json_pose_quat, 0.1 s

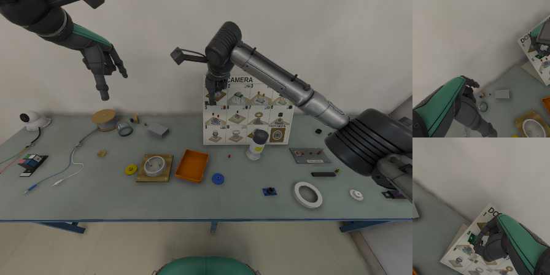R 642 -20 904, 1 0 -100, 100 1 1, 5, tips 16 33 124, 16 62 125, 6 44 66, -10 42 59, -22 41 53. L 552 239 1008, 1 0 -100, -100 0 -1, 72, tips 15 12 123, 15 -105 124, 6 -44 74, -10 -40 68, -21 -39 60. Base. Head 0 32. Camera 202 0 1178, 68 0 -74, 0 -100 0
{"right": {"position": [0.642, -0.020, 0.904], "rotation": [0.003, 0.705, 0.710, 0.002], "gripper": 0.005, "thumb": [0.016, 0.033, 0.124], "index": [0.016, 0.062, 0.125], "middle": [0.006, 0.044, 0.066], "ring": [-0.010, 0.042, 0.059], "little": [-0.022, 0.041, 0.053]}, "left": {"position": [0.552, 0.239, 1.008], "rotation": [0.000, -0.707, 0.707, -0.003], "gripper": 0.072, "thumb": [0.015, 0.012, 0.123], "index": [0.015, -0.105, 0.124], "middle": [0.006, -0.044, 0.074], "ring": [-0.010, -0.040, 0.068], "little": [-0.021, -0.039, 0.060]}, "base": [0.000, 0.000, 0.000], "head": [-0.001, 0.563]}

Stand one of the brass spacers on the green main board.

{"right": {"position": [0.641, -0.019, 0.903], "gripper": 0.000, "thumb": [0.016, 0.038, 0.123], "index": [0.016, 0.057, 0.124], "little": [-0.021, 0.040, 0.054]}, "left": {"position": [0.553, 0.239, 1.006], "gripper": 0.071, "thumb": [0.015, 0.010, 0.124], "index": [0.015, -0.101, 0.125], "ring": [-0.010, -0.040, 0.067]}}
